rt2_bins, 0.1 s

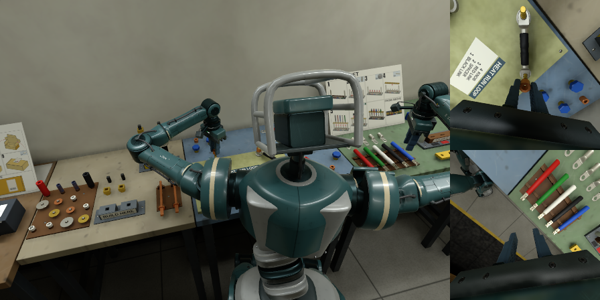R 373 -450 185, 1 0 -100, 98 -20 1, 33. L 412 288 97, 0 -1 -100, 65 76 0, 21. Base. Camera -497 92 822, 78 13 -62, 12 -99 -6

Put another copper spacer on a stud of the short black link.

0 128 128 128 128 128 128 179 128 128 127 128 128 128 230 128 128 128
